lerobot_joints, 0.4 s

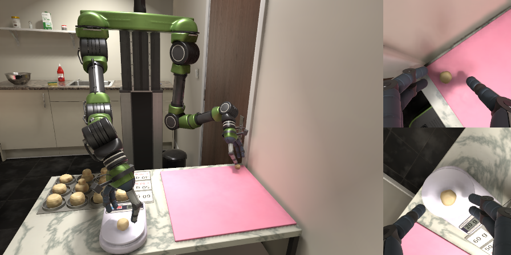R joints -8 43 60 24 -71 142, 753 -83 102, 0 0 -100, -71 -70 0, 72, tips 0 -45 146, 12 44 147, -12 44 147. L joints 43 -13 129 37 -88 96, 394 434 65, 26 31 -92, 77 -64 0, 64, tips 0 41 145, 12 -40 146, -12 -40 147. Torso joints 638. Base. Camera 1361 -34 563, -92 22 -32, 22 97 4
{"right_j1.pos": -8.1, "right_j2.pos": 43.2, "right_j3.pos": 60.5, "right_j4.pos": 23.9, "right_j5.pos": -71.2, "right_j6.pos": 142.1, "right_grip.pos": 57, "right_thumb_x.pos": 0.0, "right_thumb_y.pos": -45.3, "right_thumb_z.pos": 145.5, "right_index_x.pos": 11.5, "right_index_y.pos": 43.6, "right_index_z.pos": 147.1, "right_middle_x.pos": -11.5, "right_middle_y.pos": 44.2, "right_middle_z.pos": 146.7, "left_j1.pos": 43.5, "left_j2.pos": -13.3, "left_j3.pos": 129.0, "left_j4.pos": 37.1, "left_j5.pos": -87.8, "left_j6.pos": 95.8, "left_grip.pos": 51, "left_thumb_x.pos": 0.0, "left_thumb_y.pos": 41.1, "left_thumb_z.pos": 145.5, "left_index_x.pos": 11.5, "left_index_y.pos": -39.8, "left_index_z.pos": 146.4, "left_middle_x.pos": -11.5, "left_middle_y.pos": -40.1, "left_middle_z.pos": 146.6, "t1.pos": 637.7, "forward.pos": 0.0, "left.pos": 0.0, "turn_left.pos": 0.0}

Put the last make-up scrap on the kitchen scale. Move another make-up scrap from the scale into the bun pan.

{"right_j1.pos": -8.0, "right_j2.pos": 42.7, "right_j3.pos": 56.2, "right_j4.pos": 24.7, "right_j5.pos": -66.8, "right_j6.pos": 139.9, "right_grip.pos": 38, "right_thumb_x.pos": 0.0, "right_thumb_y.pos": -33.3, "right_thumb_z.pos": 145.5, "right_index_x.pos": 11.5, "right_index_y.pos": 31.3, "right_index_z.pos": 147.1, "right_middle_x.pos": -11.5, "right_middle_y.pos": 32.2, "right_middle_z.pos": 146.7, "left_j1.pos": 43.4, "left_j2.pos": -14.6, "left_j3.pos": 125.1, "left_j4.pos": 37.3, "left_j5.pos": -83.7, "left_j6.pos": 92.7, "left_grip.pos": 32, "left_thumb_x.pos": 0.0, "left_thumb_y.pos": 29.1, "left_thumb_z.pos": 145.5, "left_index_x.pos": 11.5, "left_index_y.pos": -27.8, "left_index_z.pos": 146.4, "left_middle_x.pos": -11.5, "left_middle_y.pos": -28.0, "left_middle_z.pos": 146.6, "t1.pos": 637.7, "forward.pos": -0.1, "left.pos": 0.0, "turn_left.pos": 0.0}
